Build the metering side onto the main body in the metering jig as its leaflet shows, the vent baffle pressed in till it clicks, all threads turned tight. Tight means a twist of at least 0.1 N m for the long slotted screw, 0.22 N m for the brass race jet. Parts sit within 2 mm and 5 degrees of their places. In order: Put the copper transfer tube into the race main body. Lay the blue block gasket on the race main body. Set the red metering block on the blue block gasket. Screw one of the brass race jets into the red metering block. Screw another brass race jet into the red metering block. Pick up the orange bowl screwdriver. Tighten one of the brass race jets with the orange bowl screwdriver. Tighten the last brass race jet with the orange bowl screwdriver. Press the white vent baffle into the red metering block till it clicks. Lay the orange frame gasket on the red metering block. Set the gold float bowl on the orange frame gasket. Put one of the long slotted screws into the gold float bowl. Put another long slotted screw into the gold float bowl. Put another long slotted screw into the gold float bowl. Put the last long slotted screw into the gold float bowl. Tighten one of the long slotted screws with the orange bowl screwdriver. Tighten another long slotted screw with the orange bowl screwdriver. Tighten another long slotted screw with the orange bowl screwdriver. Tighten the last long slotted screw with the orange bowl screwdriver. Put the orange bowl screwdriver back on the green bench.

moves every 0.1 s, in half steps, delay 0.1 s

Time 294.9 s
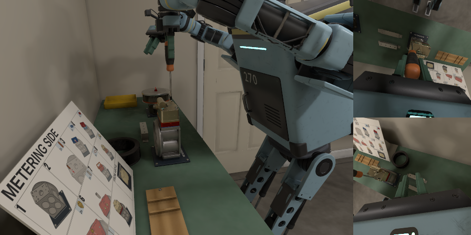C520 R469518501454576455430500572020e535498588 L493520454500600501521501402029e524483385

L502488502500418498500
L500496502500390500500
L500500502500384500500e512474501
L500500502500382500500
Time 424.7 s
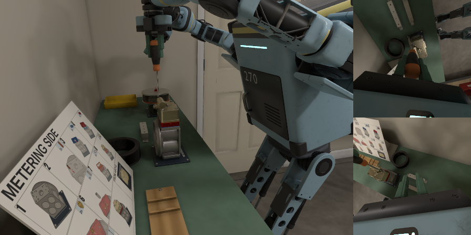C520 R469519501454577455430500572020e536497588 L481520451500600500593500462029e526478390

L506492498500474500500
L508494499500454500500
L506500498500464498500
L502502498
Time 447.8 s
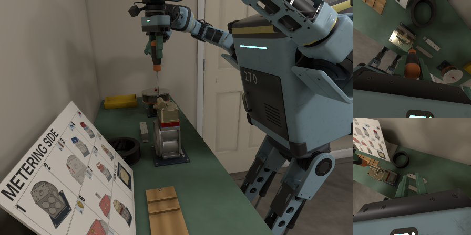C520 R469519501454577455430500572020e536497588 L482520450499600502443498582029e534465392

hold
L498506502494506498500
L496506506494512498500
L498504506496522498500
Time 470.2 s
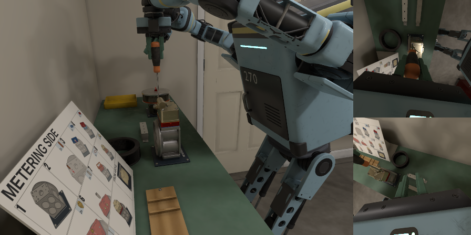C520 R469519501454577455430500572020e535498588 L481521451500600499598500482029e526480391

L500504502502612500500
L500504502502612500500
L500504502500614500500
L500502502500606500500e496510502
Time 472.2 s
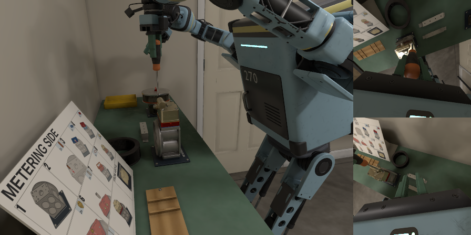C520 R469518501454576455430500572020e536497588 L481519452500600500519500598029e531471393

L500500502500430498500
L500502500
hold
L500500500500500500500
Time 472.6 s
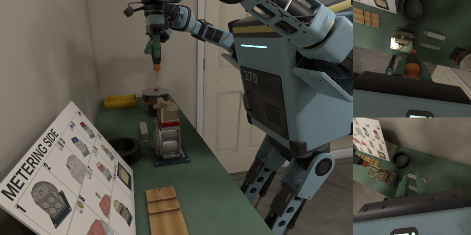C520 R469518501454576455430500572020e536497588 L481520452501600500477500597029e531469394

hold
L500500500
hold
L500502498500494500500
L500504496500490500500
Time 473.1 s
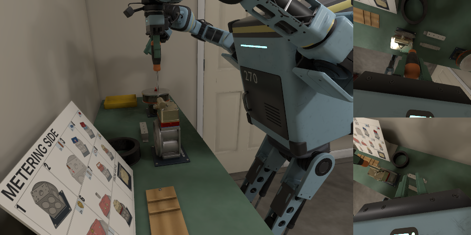C520 R469518501454576455430500572020e536497588 L481520452501600500477500597029e531469394

L502506496
L502504498
L502504496
L503504492
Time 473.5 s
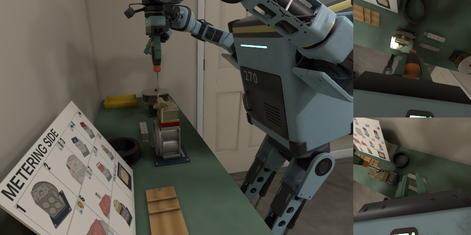C520 R469518501454576455430500572020e536497588 L482520452500600501473500596029e532469393

L503504488
L503504486
L503504488
L502504496
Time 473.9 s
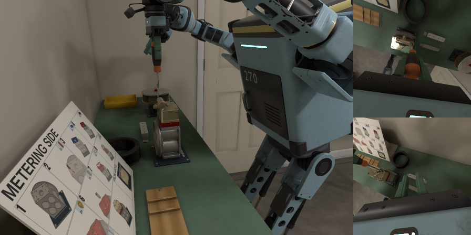C520 R469519501454576455430500572020e536497588 L482520450500600502473498596029e532469390

L500506502494506500500
L499508508494514500500
L498506506496524500500
L498506502498530500500
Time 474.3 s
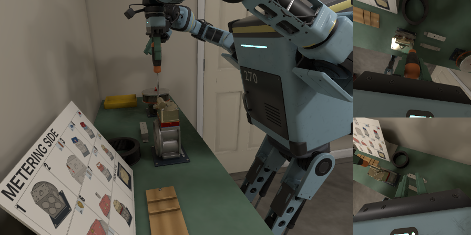C520 R469518501454576455430500572020e536497588 L482521451500600500479500598029e531469392

L500506500500524500500
hold
hold
hold
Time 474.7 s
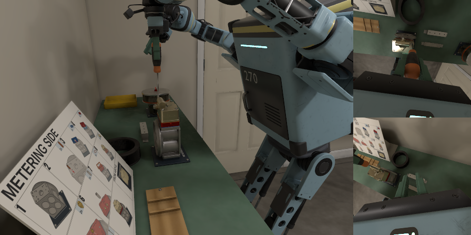C520 R469518501454576455430500572020e536497588 L482521451500600500490500599029e531470392

L500506500500544500500
L498506500500582500500
L498506500500598500500
L498506498500596500500
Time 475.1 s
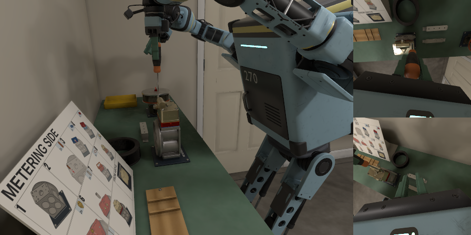C520 R469519501454576455430500572020e536497588 L481521451500600500526500597029e529473391

L500500500500496500500
hold
R500500500 L500500500
hold
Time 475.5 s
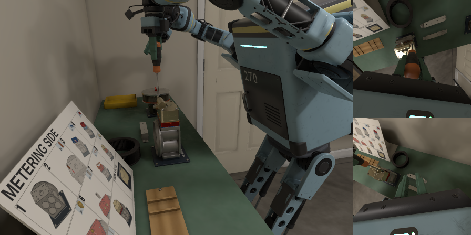C520 R469518501454576455430500572020e536497588 L481521451500600500533500594029e529473391

hold
L500502498500516500500
L500504498500532500500
L498504500498538500500
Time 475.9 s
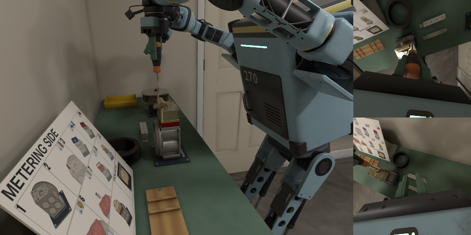C520 R469518501454576455430500572020e536497588 L481521451500600500544500590029e529474390

L498504500498540500500
L498504500498542500500
L500500500500492500500
hold
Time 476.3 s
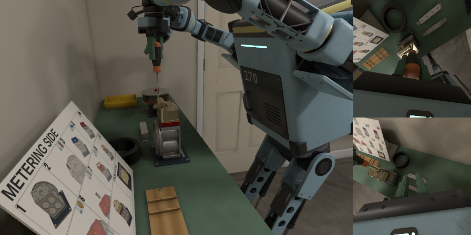C520 R469519501454576455430500572020e536497588 L481521451500600500555500584029e528475391

hold
hold
hold
L500500500500490500500
L500498500500482500500
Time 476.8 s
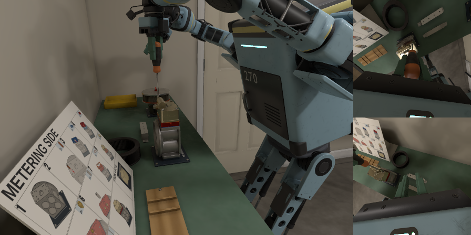C520 R469519501454576455430500572020e536497588 L481521451500600500551500586029e528474391

L500486500500486500500
R502500496500498500527 L500470500
R512494473500484500500 L500448500
R522486443498468498500 L504430494506494500500
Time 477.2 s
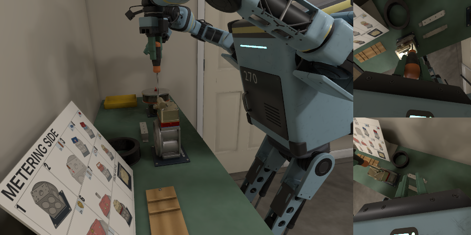C520 R469519500455577454429500570028e535496587 L481521451501600499544500590029e529474392

R534482418498454498500 L518452477528484500500
R537488404498446496500 L525518458553472494500
R534482392494440498500e449478450 L522534439567466489500e523552319
R536478388490438501500e446482446 L527534436573464489500
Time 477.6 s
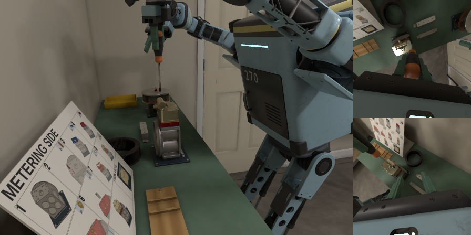C520 R476515482476577440409503541047e525491579 L485514446500597526530475592029e533476367

R542476391484438505500e444490442 L532530440575462489500
R544478395480440505500 L534526442573462489500
R537484402482450505500 L526522446567466491500
R530498414486460505500 L519520451557470492500
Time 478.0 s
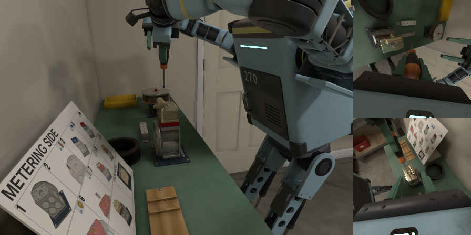C520 R485510459505569427400502496047e512491565 L490519433492569571503428570029e547496333

R521512433490476503500 L515518463541478493500
R513520453494490500500 L512510477526486496500
R508520472 L507504490514494499500
R503516486500500500500
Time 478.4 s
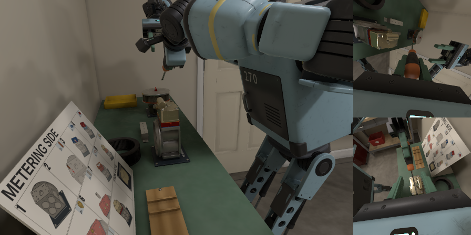C520 R489513445515564425402500480047e507493558 L493522425482548586491412547029e557506324

R501508492
hold
hold
hold
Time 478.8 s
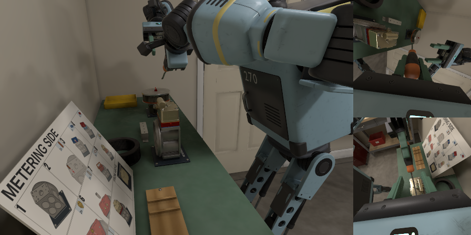C520 R489515444515564425402500480047e506493557 L493522425482547586491412546029e557506324

hold
R505508488
R508518474500498502500
R513526463500496502500
R513528457498496502500e486498469
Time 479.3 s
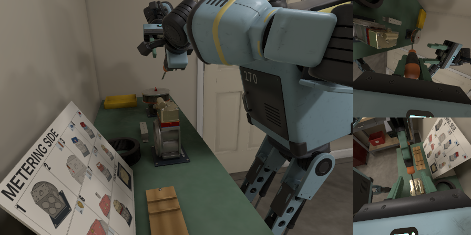C520 R491518439516565425402499479047e504494554 L493522425482548586491412547029e557506324

R513528459
R513526463
R510522473500498500500
R505514482 L500500500
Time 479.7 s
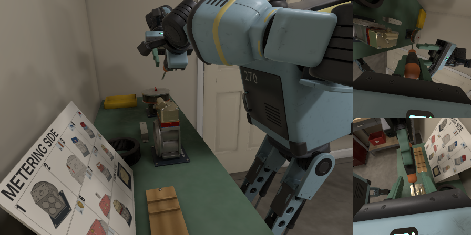C520 R493524431517564425403499477047e502494548 L493522425483547586491412547029e557506324

R501508490
R500504494
R500502498
hold
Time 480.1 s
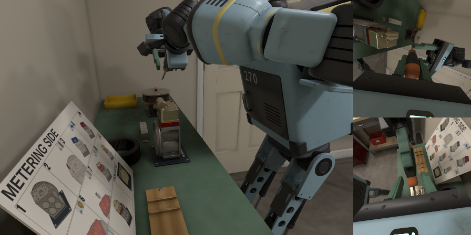C520 R494525429517564425403499477047e501494546 L493522425483547586491412547029e557506324

R500500500500500500464
R500500500
hold
hold
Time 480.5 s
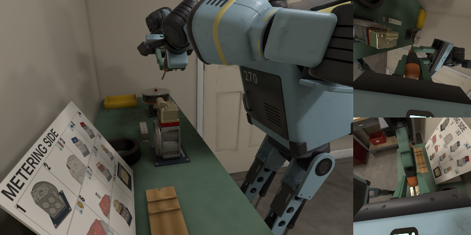C520 R494525429517564425403499477026e501494546 L493522425482548586491412547029e557506324

hold
hold
L500500500500500500526
hold
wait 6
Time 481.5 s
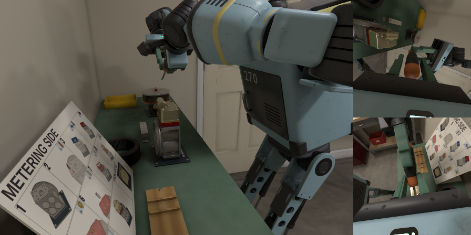C520 R494525429517564425403499477026e501494546 L493522425482547586491412547055e557506324

L502496494
L505490482
L508484470
L509478459
